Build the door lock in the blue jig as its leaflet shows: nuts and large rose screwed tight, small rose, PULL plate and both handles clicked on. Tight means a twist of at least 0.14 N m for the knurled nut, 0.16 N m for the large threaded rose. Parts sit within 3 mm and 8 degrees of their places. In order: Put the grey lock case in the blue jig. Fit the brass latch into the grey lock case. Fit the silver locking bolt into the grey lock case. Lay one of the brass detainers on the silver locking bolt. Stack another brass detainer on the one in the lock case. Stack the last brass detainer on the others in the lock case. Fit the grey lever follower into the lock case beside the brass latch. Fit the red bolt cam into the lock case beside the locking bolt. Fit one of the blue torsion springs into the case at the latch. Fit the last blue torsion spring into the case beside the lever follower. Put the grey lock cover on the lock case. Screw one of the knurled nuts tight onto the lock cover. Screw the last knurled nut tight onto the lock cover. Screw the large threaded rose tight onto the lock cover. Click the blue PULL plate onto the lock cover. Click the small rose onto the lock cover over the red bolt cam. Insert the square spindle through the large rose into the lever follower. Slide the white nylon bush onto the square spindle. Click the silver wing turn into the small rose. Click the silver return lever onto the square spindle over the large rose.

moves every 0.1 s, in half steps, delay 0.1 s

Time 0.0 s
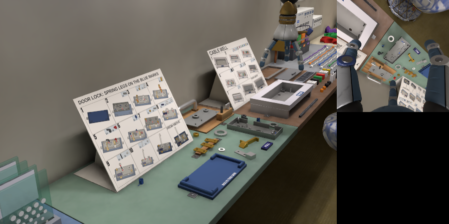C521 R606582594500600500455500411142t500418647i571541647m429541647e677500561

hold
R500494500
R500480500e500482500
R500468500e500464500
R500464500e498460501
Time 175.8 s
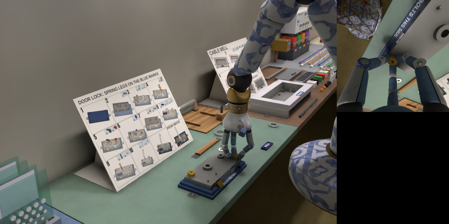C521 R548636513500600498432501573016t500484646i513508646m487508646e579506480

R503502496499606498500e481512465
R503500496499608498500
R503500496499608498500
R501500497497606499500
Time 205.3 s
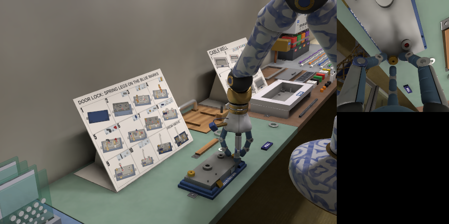C521 R548636513500600500479500598031t500477647i520512647m479512647e576509472

R500498500500460500500
hold
hold
hold
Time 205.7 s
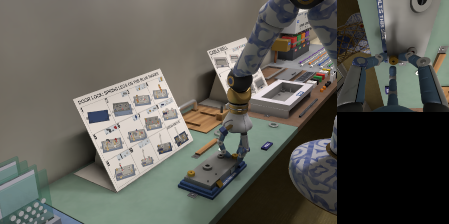C521 R548636513500600500462500593031t500477647i520512647m479512647e577508474

Rt500505500i495497500m505497500
hold
Rt500506500i495497500m505497500
Rt500506500i495497500m505497500
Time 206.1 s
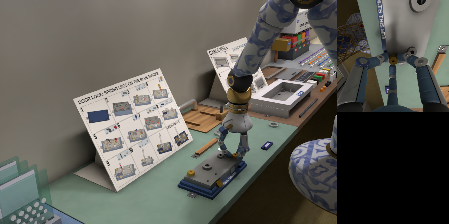C521 R548636513500600500463500593020t500483647i516509647m484509647e576508474

Rt500505500i499499500m505497500
Rt500501500i497498499m501499500
Rt500505497i491495495m507496496
Rt500509495i486492492m512493493
R500500500500508500500t500510495i486492492m512493493
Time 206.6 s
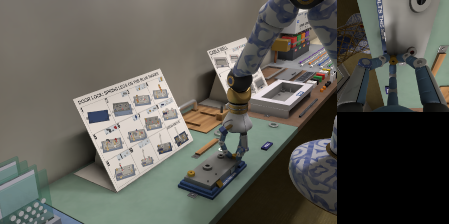C521 R548636513500600500463500593016t500485647i515509647m486508647e576508474

R500500500500520500500t500509496i487492493
R500500500500544500500e491508482
R500500500500574500500m511494494
R500500500501594502500i486494493
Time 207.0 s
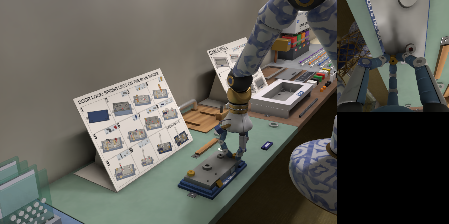C521 R548636513500600500504500600016t500485647i517505647m489510646e575509471

R498500501501600502500i484496493m508492495e484518466
R501500502498600501500i483499493m507489495
R501500502500598500500t500511495i481501493m507486494
R501500502500598500500t500512494i479504492m508482492e484524461
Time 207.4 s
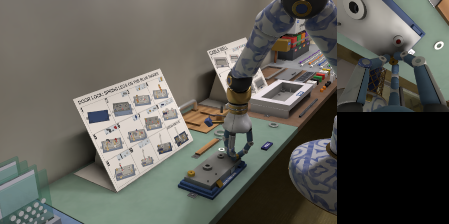C521 R548636513500600500571500570016t500485647i516499646m492514646e571513464

R503498501500600500500t500513493i477506491m507479491
R504498498500600500500i479508493m506476491
R504500495500602500500t501513493i482506493m505475491
R503500496500580500500t501513493i482507493
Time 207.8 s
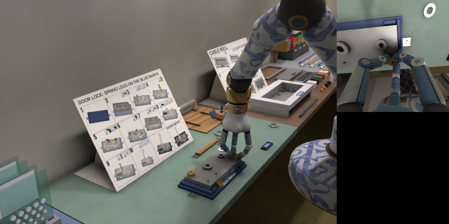C521 R548636513500600500599500512015t500485646i515499645m492514646e568519456

R504500498500538500500
Rt501514493i480509493
hold
hold
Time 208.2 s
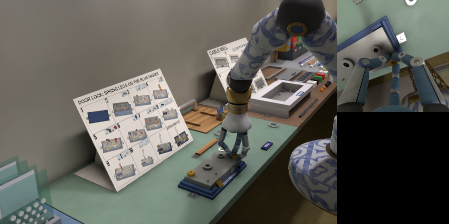C521 R548636514500600500600500495014t500485646i513498644m491514646e567520455

Rt501507497i491504498m504488496
Rt500499500i501500500m501500500
Ri501501500m499500500
Rt500499500i501502500m497500500
Rt500499499i500503499m496500500
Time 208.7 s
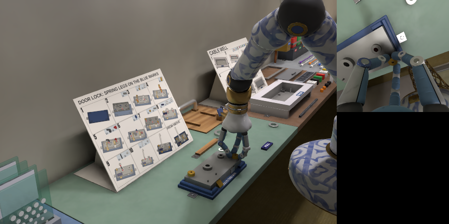C521 R548636513500600500600500495018t500483647i516496645m492516646e567520455

Rt500498499i501504500m496501500
Rt500492500i506511501m492500501
Rt500492500i507513502m492498501
Rt500496501i505514502m493497501
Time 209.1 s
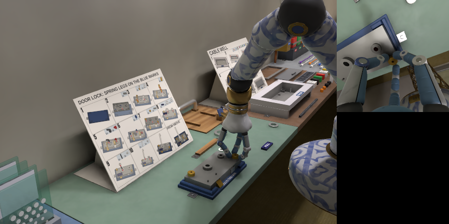C521 R548636513500600500600500495027t500478646i519503645m485516646e568520455

Ri501507501
Rt500501500
Ri499500500m499499500
Rm499499500
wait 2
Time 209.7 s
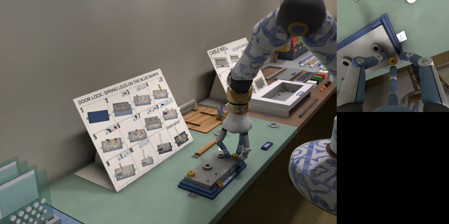C521 R548636513500600500600500495033t500476646i522513646m479512647e568520455

R500470500t500494500i505503500m494503500e514490488
R501440506500494500500t500488500i509505500m490506500e529476487
R501430527500472500500t500484500i513507500m486508500
R499436553499448498500t500489500i510506500
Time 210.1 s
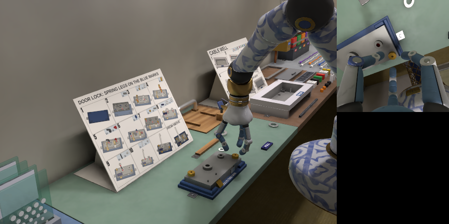C521 R548626515499600500600501504053t500465647i529517646m471517647e572515454

R499466578501424497500
R499498596502406499500
R500516605500398500500
R500518605500396500500e478512603
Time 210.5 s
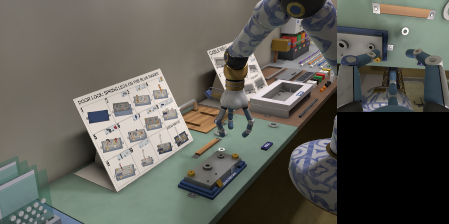C521 R548624538500600500570500572066t500459647i535521646m464521647e570513473

R500518605500394500500
R499518603500396500500
R500520605501396502500
R499520600501398502500
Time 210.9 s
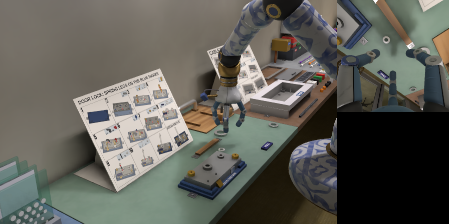C521 R547628560501600499499501600066t500459647i535521646m464521647e567517495

R499518600501398502500
R499520596501404502500e505536581
R499526571501428502500
R499528541501456502500
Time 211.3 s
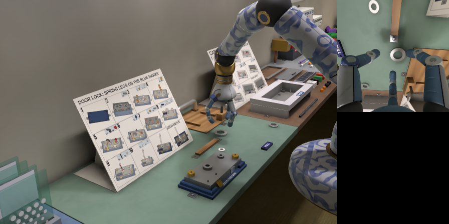C521 R547633577501600499444501583066t500459647i535521646m464521647e568525513

R501518518503480501500
R500506504503494501500
hold
hold
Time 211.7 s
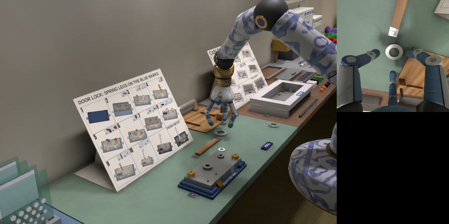C521 R546635579500600500437500577066t500459647i535521646m464521647e568526515

R496516500
R494530501
R494534501
R497530499
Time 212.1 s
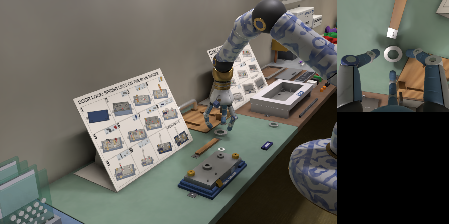C521 R545641579500600500437500577066t500459647i535521646m464521647e566529517

R500528500
R500524500
R500514500
hold
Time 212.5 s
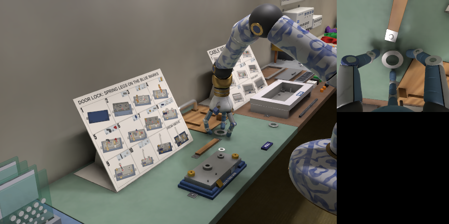C521 R545645579500600500437500577066t500459647i535521646m464521647e565532518

hold
R500500500
Rt500503500i498499500m503498500
Rt500505500i496497500m505497500
Rt500505500
Rt500505500i496498500m505497500
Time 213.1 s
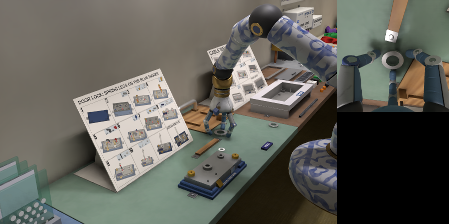C521 R545645579500600500437500577060t500463647i533519646m467519647e565532518

Rt500505500i496498500m505497500
Rt500505500i496498500m505497500
Rt500505500i496498500m505497500
Rt500505500i496498500m505497500
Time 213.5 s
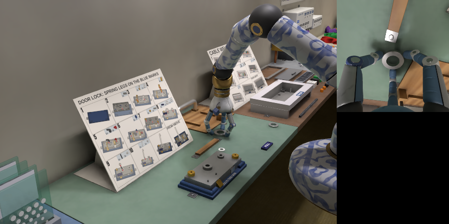C521 R545645579500600500437500577048t500469647i528516646m473516647e565532518

Rt500500499i496498500m501500500
Rt500503499i497498499m505497498
Rt500507498i493495497m509495496
Rt500509498i491494497m511494496
Ri491495497
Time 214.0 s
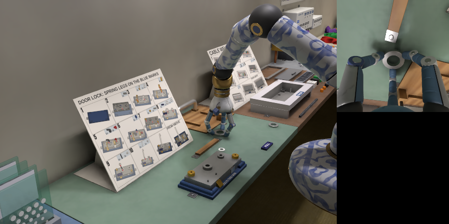C521 R545645579500600500437500577044t500471647i527516646m474515646e565532518

hold
Ri490495497
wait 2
R497474495500492500500
R495450482500478500500
R491454457500448500500
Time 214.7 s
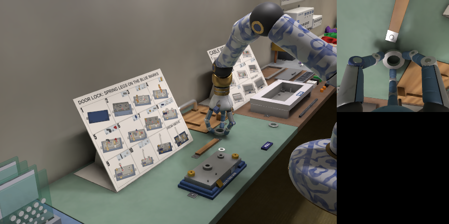C521 R545639576500600501428499569044t500471647i527516646m474515646e567528516

R483472434500418500500
R477482424499404498500
R477486419499402498500e516464466
R478486421499402498500
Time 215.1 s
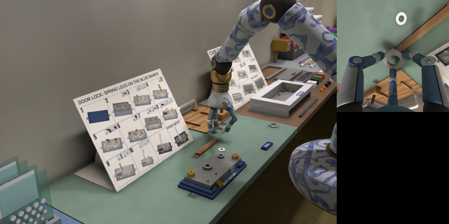C521 R541635562500600501401500514044t500471647i527516646m474515646e572519509

R477486419499400498500
R478486421499402498500
R480486420498400501500
R480486420497400499500
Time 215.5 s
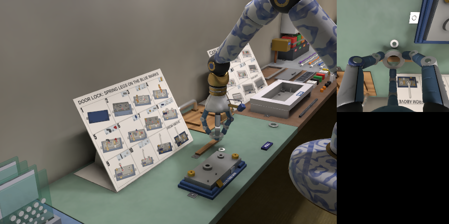C521 R536632542499600500424500434044t500471647i527516646m474515646e577512504

R478488421499402498500
R477488419500402500500
R478486421500402500500e513484477
R478486421499402498500e509488479
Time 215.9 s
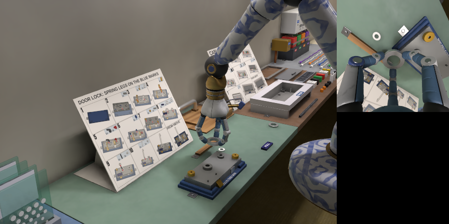C521 R532630527500600501480501402044t500471647i527516646m474515646e581508499

R477488419499400498500e509490484
R478486421498400501500e509490486
R480486420498402501500
R478488421499404498500
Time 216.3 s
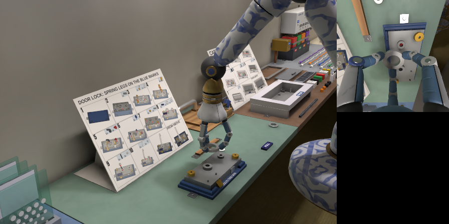C521 R527627510500600500552500415044t500471647i527516646m474515646e582506496

R479494427499410498500
R487516450498438501500
R493534474498468501500
R498526492498488501500
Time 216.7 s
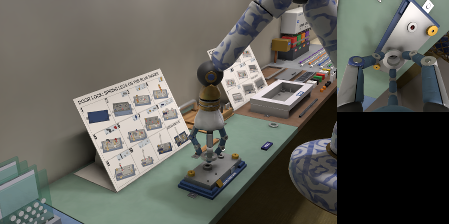C521 R524631498500600500586500450044t500471647i527516646m474515646e579508496

hold
R503500501
hold
hold
R498502501
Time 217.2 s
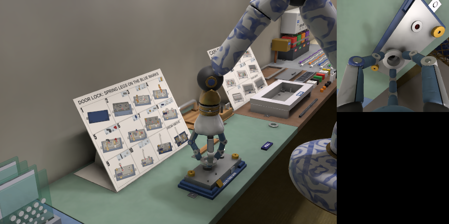C521 R524631498500600500587500450044t500471647i527516646m474515646e579508496

R496504502503500501500
R496504502
R498506501
R498508501
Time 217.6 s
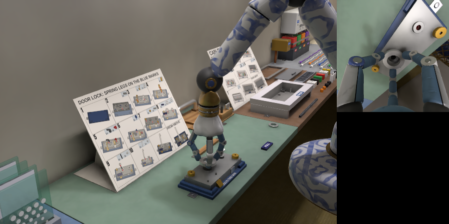C521 R524632498500600501587501450044t500471647i527516646m474515646e578509496

R500508500
R500512500
R502518499
R500514500
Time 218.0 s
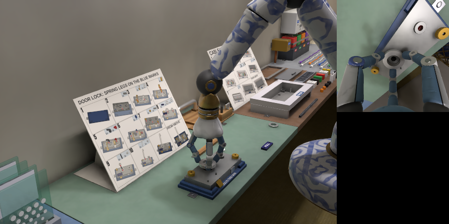C521 R524635498499600501587501450044t500471647i527516646m474515646e576510496

R500504500
hold
hold
R500500500500544500500
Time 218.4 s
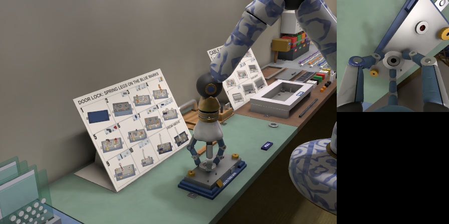C521 R524636498500600501587501450044t500471647i527516646m474515646e576510496

R500500500500588500500
R500500500500606500500
R500500500500608500500e493500463
R500500500501606502500
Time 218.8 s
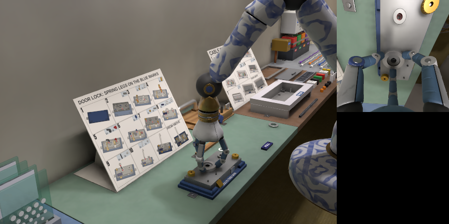C521 R524636498500600501532501405044t500471647i527515646m475515646e574510490

R500500500501606502500
R500500500498604501500t500508497i490495496m508495497
R499500498498604501500
R499500498501604502500
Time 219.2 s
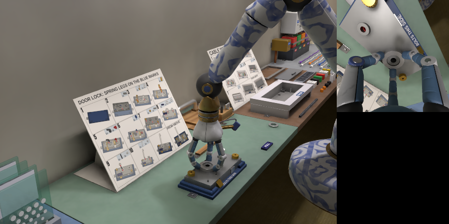C521 R524636499500600501454500411044t500470647i527515646m475515646e573510484

R499500498501606502500e491504462
R499500498498606501500
R499500498498604501500
R499500498500604500500
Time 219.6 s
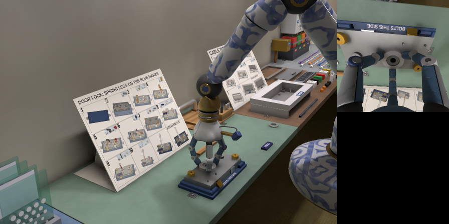C521 R524636498500600500404500471044t500470647i527515646m474514646e572511476

R499500498501604502500e493510461
R497498499499604503500
R497498499499606503500
R497500499500606500500
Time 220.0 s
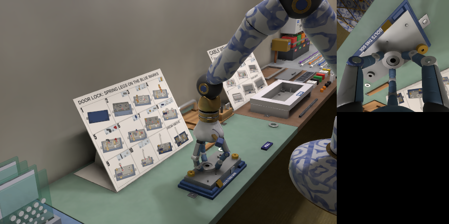C521 R524636498500600501413500549045t500470646i527515646m474514646e570513469

R497498499501604502500
R497498499501604502500i492495497m510497497e493516461
R498498501499604503500
R498500501499606503500
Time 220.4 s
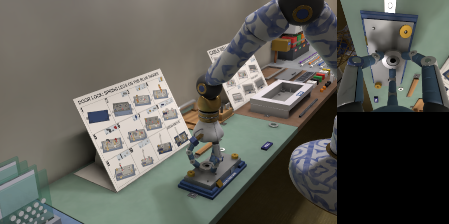C521 R524636498500600501472500596045t500470646i526515646m473514647e569516461

R498498501501606502500e492522459
R498498501501606502500
R498498501501606502500
R498498501500604500500
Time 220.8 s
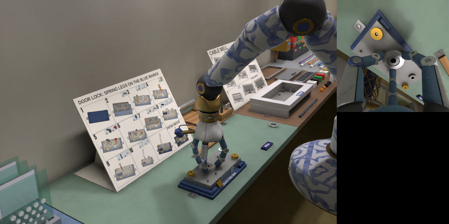C521 R524636498500600501558500581045t500470646i527515646m474515647e567521453

R498500501498606501500
R499500503501606502500e492530464
R499498503501598502500
R499498503500560500500
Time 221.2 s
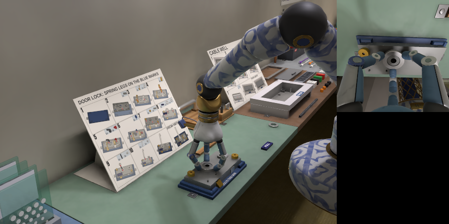C521 R524636498500600501596500527045t500471646i527516646m474516647e566527446

R502498504500522500500i491494497m509494497
hold
R501498502
Rt500506498i493496498m507496498
Rt500502499i498499499m503499499
Rt500499500i501500500m499500500
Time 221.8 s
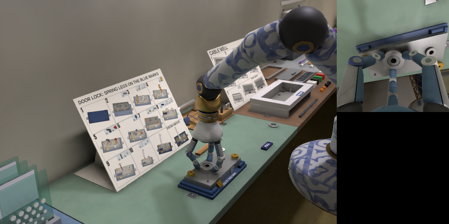C521 R524636498500600501599500517048t500469646i528516646m472516647e566527445

Rt500499500i501500500m499501500
Rt500498500i502501500m499501500
Rt500498500i502501500m499501500
Rt500494500i505503500m495503500
Rt500493500i505503500m494504499
Ri503502500m496503499
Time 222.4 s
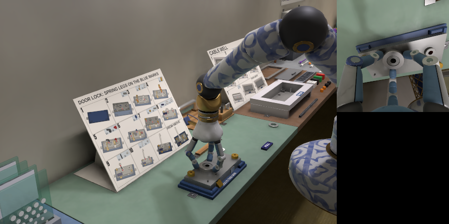C521 R524636498500600501599500517055t500465646i531518646m469518647e566527445

Rm498501500
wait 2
R500498500
R503484501
R504472500
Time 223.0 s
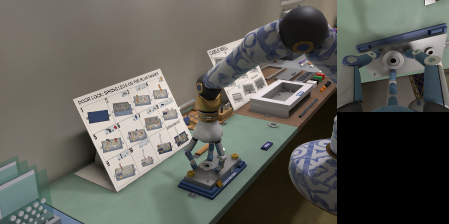C521 R524635498500600501598500517062t500461646i533519646m466520647e566526445

R504478500497500499500
Ri501500501
hold
hold
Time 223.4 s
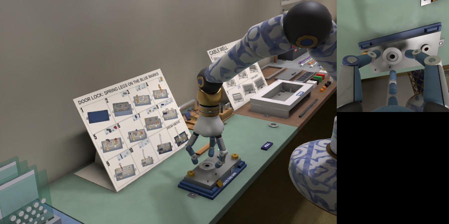C521 R524632498500600500598500517062t500461646i534520647m466520647e568525446

R500502500t500502500i497499500m503498500
R500504500500492500500t500508500i492496500m507496500
R500502500500456500500t500512500i489494500m511494500
R500500500500416500500t500512500i489494500m510494500e506480520
